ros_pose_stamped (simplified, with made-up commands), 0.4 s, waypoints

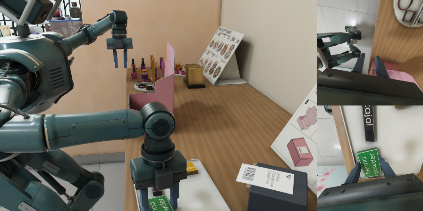R 427 -511 824, 0 0 -100, 98 22 0, 55. L 333 257 969, -2 -17 -98, 100 -9 0, 30. Base. Camera 386 -1012 1259, 8 93 -36, 99 -10 -3
right_pose: {position: {x: 0.4272, y: -0.5109, z: 0.8241}, orientation: {x: 0.626, y: 0.779, z: 0.001, w: 0.002}}
right_gripper: {position: 0.0548}
left_pose: {position: {x: 0.3331, y: 0.2572, z: 0.9690}, orientation: {x: 0.736, y: 0.671, z: -0.065, w: 0.058}}
left_gripper: {position: 0.0302}
base: {forward: 0.0000, left: 0.0000, turn_left: 0.000}

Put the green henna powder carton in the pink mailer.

right_pose: {position: {x: 0.4264, y: -0.5104, z: 0.8483}, orientation: {x: 0.626, y: 0.780, z: 0.002, w: 0.002}}
right_gripper: {position: 0.0496}
base: {forward: -0.0002, left: 0.0000, turn_left: 0.000}
